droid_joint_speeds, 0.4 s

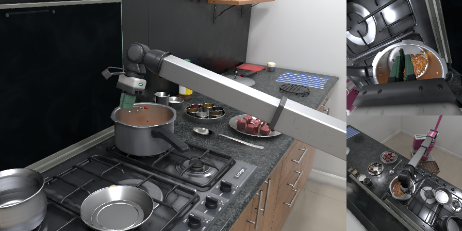R joints 35 105 374 374 17 -97 117, 1004 -688 204, 27 16 -95, 52 -86 0, 8. Camera 1086 438 622, -20 -90 -38, -98 21 3

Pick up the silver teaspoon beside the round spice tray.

[0.18, -0.10, -0.063, -0.063, 1.31, 0.54, -0.26, 1.00]
